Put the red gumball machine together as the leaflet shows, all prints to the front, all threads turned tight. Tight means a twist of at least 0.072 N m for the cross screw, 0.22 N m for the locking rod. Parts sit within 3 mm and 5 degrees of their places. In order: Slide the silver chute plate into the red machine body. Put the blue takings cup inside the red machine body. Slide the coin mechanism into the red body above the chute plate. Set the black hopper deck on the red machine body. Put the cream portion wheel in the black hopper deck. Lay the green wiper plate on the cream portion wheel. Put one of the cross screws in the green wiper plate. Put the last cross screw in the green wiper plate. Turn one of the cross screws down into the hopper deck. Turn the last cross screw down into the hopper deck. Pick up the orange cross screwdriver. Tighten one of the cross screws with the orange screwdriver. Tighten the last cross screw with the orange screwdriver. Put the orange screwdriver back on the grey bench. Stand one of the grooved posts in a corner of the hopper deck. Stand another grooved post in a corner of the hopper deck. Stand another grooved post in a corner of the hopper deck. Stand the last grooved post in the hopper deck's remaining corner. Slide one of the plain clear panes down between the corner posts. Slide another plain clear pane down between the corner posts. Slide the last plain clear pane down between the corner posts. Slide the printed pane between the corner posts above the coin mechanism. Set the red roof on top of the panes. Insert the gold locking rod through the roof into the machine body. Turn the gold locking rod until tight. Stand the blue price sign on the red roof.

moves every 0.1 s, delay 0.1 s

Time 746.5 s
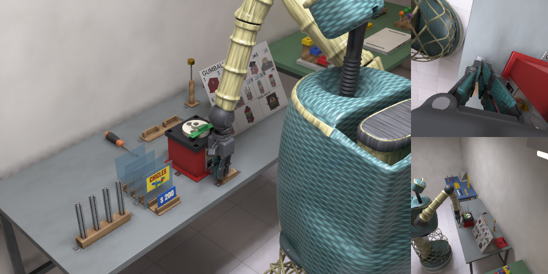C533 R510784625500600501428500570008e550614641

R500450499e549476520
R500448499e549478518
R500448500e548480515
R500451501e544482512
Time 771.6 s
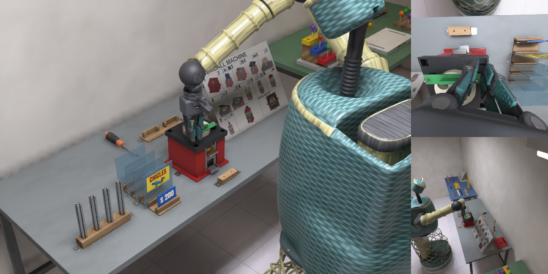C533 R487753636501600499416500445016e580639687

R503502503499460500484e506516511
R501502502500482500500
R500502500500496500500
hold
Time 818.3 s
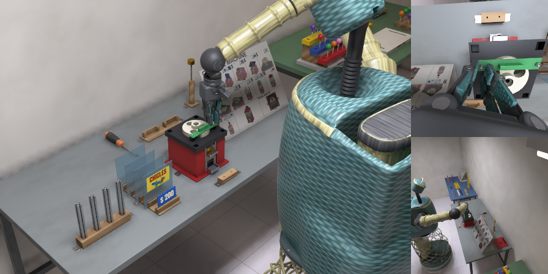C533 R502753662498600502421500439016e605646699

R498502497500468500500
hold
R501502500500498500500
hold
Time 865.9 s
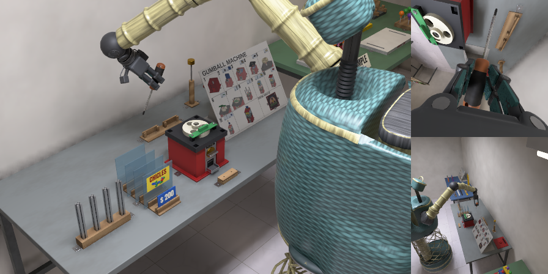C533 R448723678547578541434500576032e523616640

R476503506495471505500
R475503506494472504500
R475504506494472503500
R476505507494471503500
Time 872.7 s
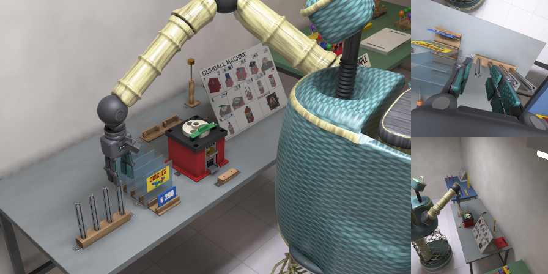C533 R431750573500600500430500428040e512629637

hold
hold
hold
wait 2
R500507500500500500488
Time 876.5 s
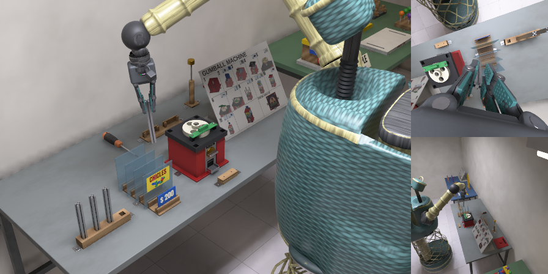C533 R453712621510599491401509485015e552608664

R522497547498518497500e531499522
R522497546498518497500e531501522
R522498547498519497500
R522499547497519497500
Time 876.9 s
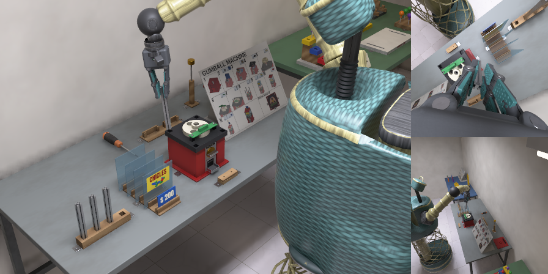C533 R462711639511598485401512510015e563609672

R521499546497519498500
R521499546497518498500
R522500546497518498500
R522500547497519498500
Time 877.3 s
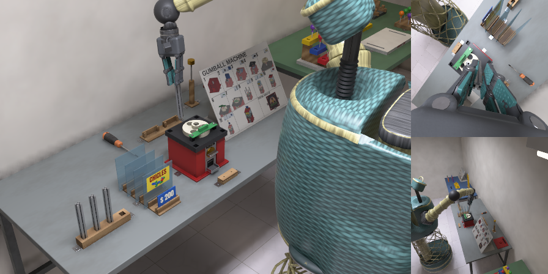C533 R471710660508597477409517537015e577610681

R521500547497519498500e531509518
R520504544497519499500e529511518
R518511539497518499500e524510515
R512521527498511500500e513511512
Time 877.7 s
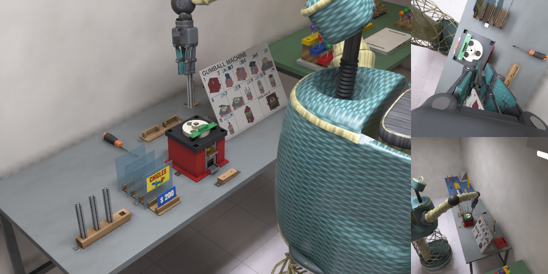C533 R481712681502595470424521561015e591614689

R507529516499504500500
R503526506
R500517501
R500508499
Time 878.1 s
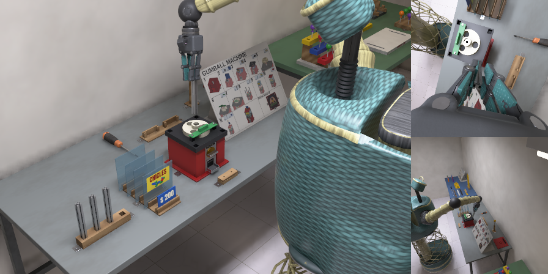C533 R483723687500595468428522566015e593619693

R500502499
hold
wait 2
R499499499
hold
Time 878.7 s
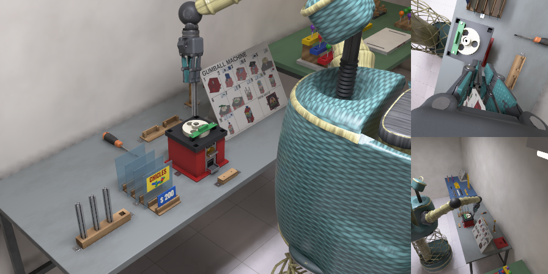C533 R484724687500595468428522566015e593620694

R500500500
R501500500
hold
hold
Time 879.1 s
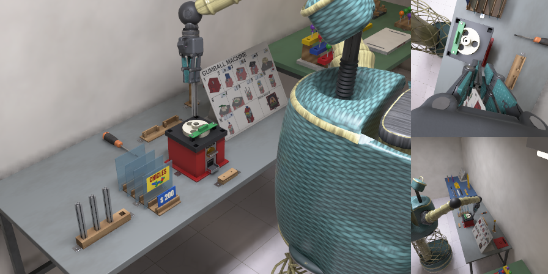C533 R484724687500595468428522566015e593620694

hold
R503501501501501500500
R505503503502502500500
R504504502
R502503500
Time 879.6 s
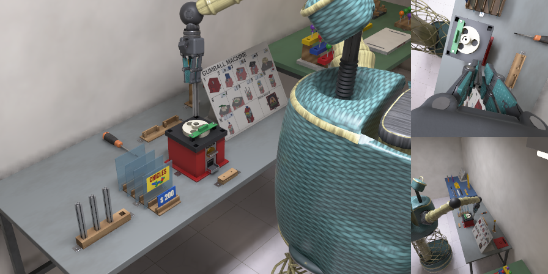C533 R485725688500595470429521567015e594619694

R500503500
R500503500
R500502500
R500500501
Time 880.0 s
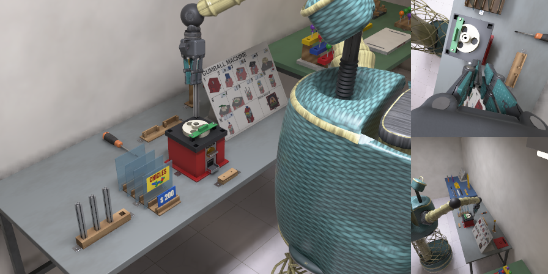C533 R485727688500595470429521567015e593619694

R500499503
R500499503501500500500
R500499497505500500500
R499499490510500500500
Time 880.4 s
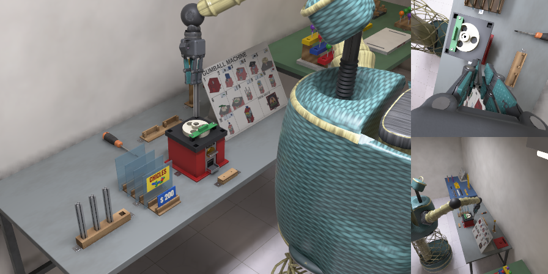C533 R485727689500595470429521567015e593620694

R499498483514500500500
R499499479516500500500
R500501477517500500500
R500502478515500500500
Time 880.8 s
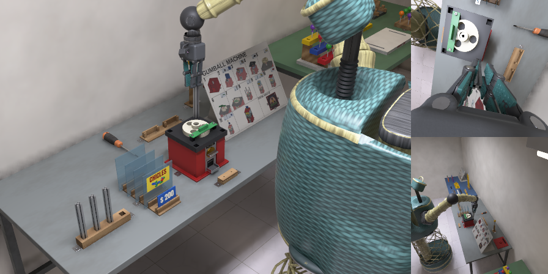C533 R485727683500599488429508570016e589609683

R500501486509500500500
hold
hold
R500500501
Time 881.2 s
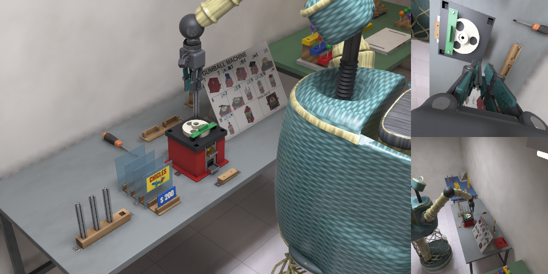C533 R485727677499600504429497571015e583599671

hold
R499499498500500499500
R500502499
R501506501
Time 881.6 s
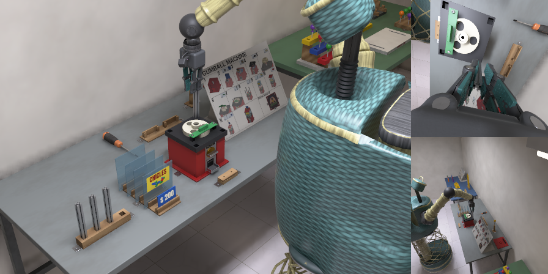C533 R485727677500600503429498571015e583600672

R502507501
R501506501
R500504500
hold
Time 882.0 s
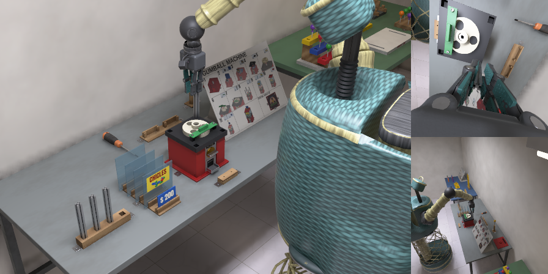C533 R485730677500600502429498571015e582601672

hold
hold
R501502500500500501513
R501499500e504502504
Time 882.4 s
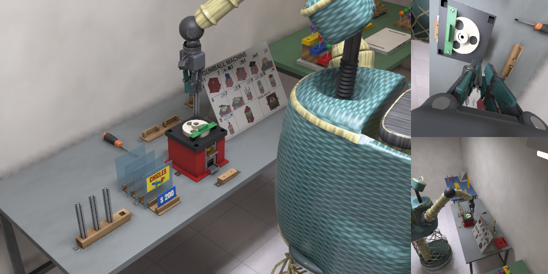C533 R485730677500600502429498571015e582601672

R500489500
R499479499500500500511
R498473496
R496472492500498499500
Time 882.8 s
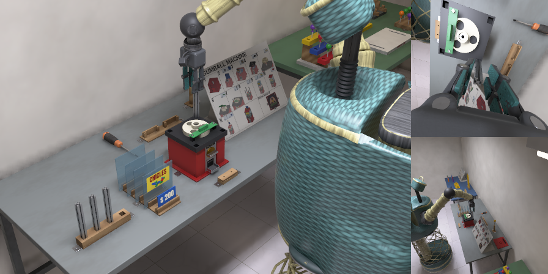C533 R485726677499600502429498571039e585600672

R490481482499493499500
R483492472499489500500
R478498463500485500500
R476499456500483500500e476502493
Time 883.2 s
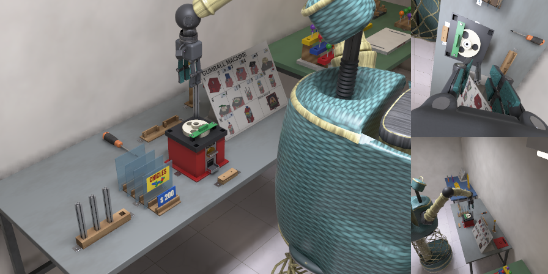C533 R481717670500600502423499564040e584597669

R475500454500483500500e475504493
R475500455500483500500
R474501455499483500500
R474501455499482500500
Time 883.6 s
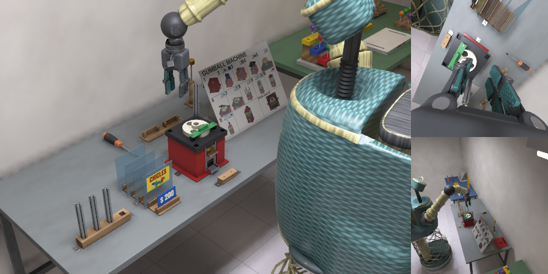C533 R470717650500600502409499541040e573598665

R475504455499482500500
R475507456499483501500
R476513457499483500500e467512492
R476516457499483500500e465515492
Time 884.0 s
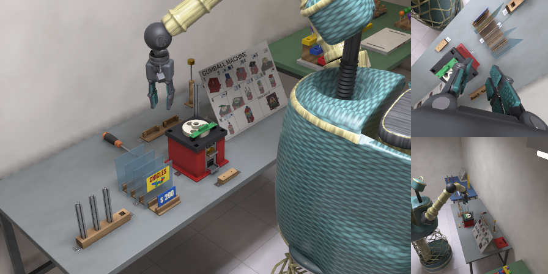C533 R459719630500600502401499515040e559601659

R476518458499483500500e465516489
R477519458500482500500e465516487
R477519458500482501500
R477519459499483501500
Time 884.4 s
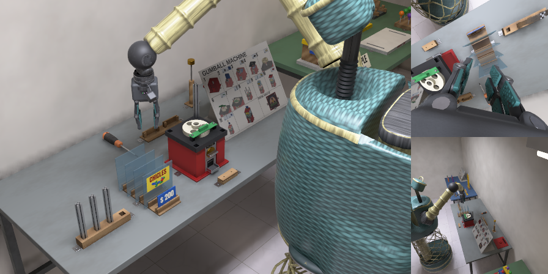C533 R447727609500600501401500485040e539610652

R476519459499483500500
R476520459500483500500
R476520458500483501500
R477519458500483501500e468525482
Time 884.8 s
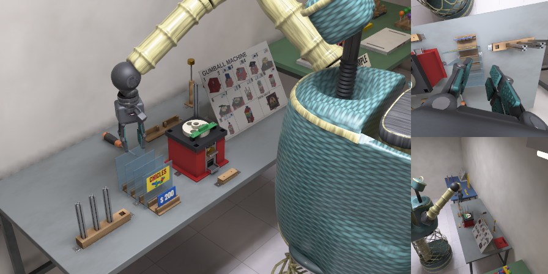C533 R438735593500600501407501462040e527616646

R477518459499483500500e469527481
R477519460499483500500e470526478
R479517463500484501500e474523478
R483515468500487501500e479521481
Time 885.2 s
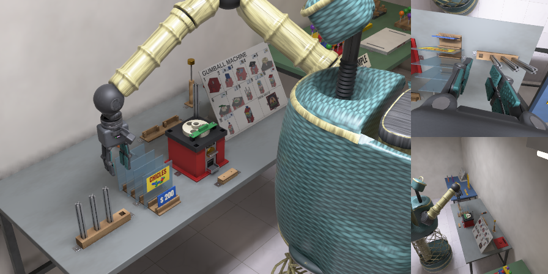C533 R427743574501600500420501439040e513628636

R489513480500492501500
R494511491500496501500
R498506497
hold
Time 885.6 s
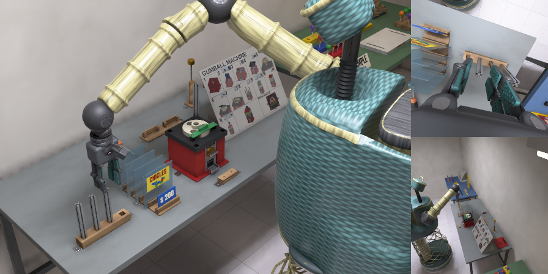C533 R422749565500600501430501429040e506635630

hold
hold
hold
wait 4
R500507500500499500488
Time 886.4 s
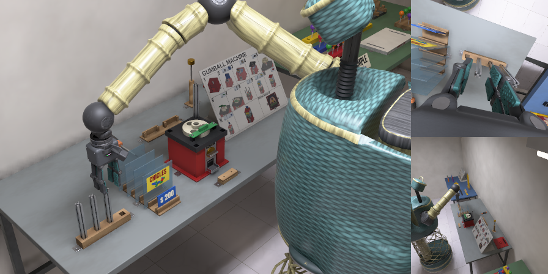C533 R422750564500600501430500429040e506635630

R500515500
R500520500
R500520500
R500516499499500500500
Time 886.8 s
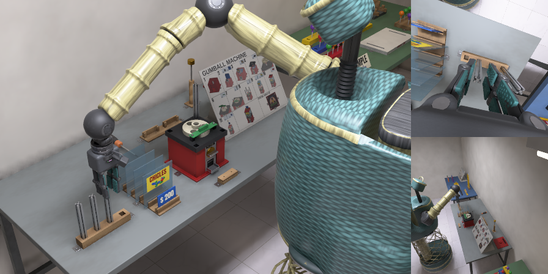C533 R422757564500600501430500428028e504638629

R500511500
R500505500500500500500
R500501500
hold
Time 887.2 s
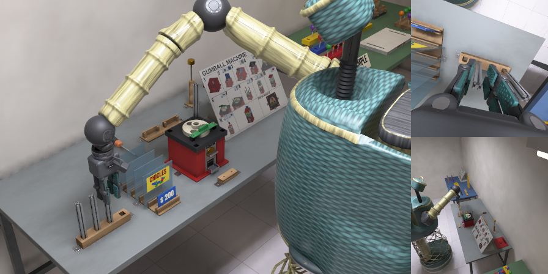C533 R422761564500600500430500428028e502641629

R500500500500500500472
hold
hold
hold
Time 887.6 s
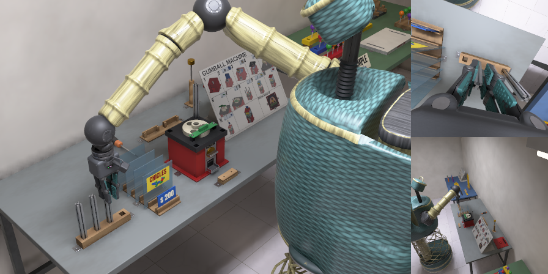C533 R422761564500600500430500428016e502641629

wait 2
R500488500
R500476500
R501462500e511483505
R501454500e513481506
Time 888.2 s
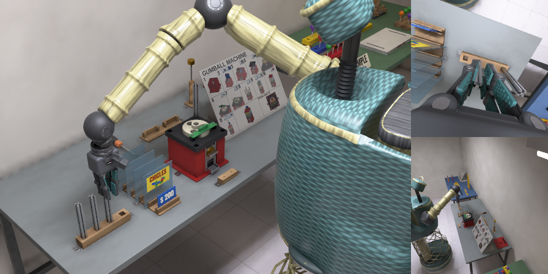C533 R422756564500600500430500428015e504638629

R500448500e515478504
R500447499e515478503
R501447501e516478503
R504448504500501499500e517478504
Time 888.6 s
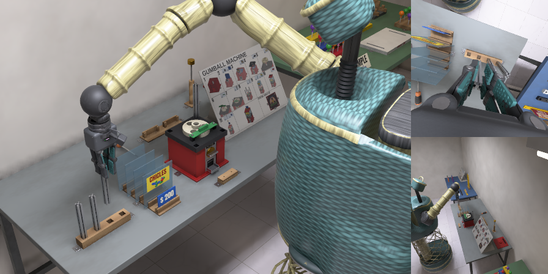C533 R422731564500600500430500428015e512626631

R511454513500506499500e522477510
R520461523500512498500
R528470531500515496500
R531476536499517496500
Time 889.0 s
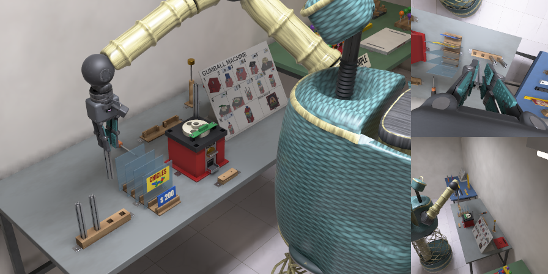C533 R427714570501600500424501435015e520617635

R533481538499518496500
R533481538499518496500e535483526
R533480538499518496500e536485526
R533481538499518495500
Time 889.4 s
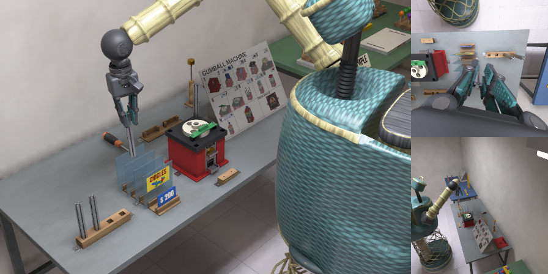C533 R441704586506600498410504457015e536608646

R533481538498517496500
R533481538498517496500
R534481538498518496500
R533481538498518497500
